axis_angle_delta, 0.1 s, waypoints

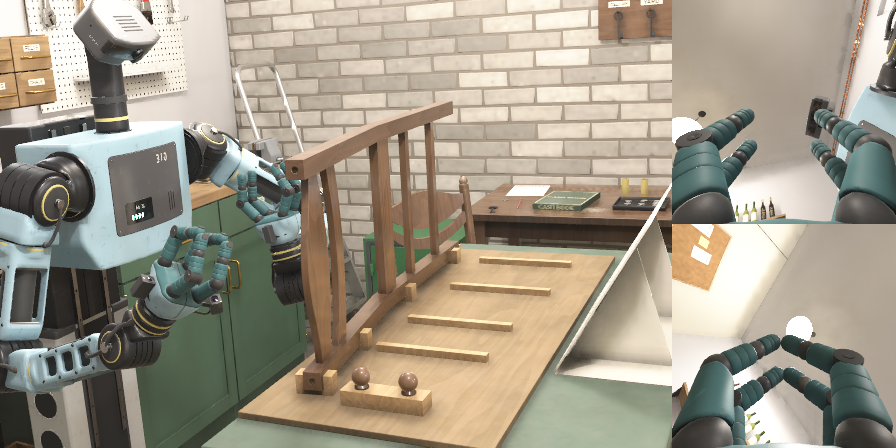R 488 -342 341, 69 5 72, -62 56 55, 0, tips 19 -11 127, 19 5 125, -19 6 125, -19 -7 126. L 286 131 339, -23 0 97, -97 0 -23, 58, tips 19 37 131, 19 -37 131, -19 -37 131, -19 36 131. Base. Camera 1145 -1268 599, -44 87 -22, 90 44 -7

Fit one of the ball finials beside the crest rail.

right position: 1.8 2.2 -0.6; rotation: -0.57 0.76 -0.30 11.1; gripper: 2.0; thumb: 0.0 -1.2 0.4; index: 0.0 1.6 0.6; middle: 0.0 1.6 0.6; ring: 0.0 -1.5 0.6
left position: 0.0 0.0 0.0; rotation: 0.33 -0.93 -0.12 0.6; gripper: 5.8; thumb: 0.0 0.1 0.0; index: 0.0 0.0 0.0; middle: 0.0 0.0 0.0; ring: 0.0 0.1 0.0
base: 0.0 0.0 0.0
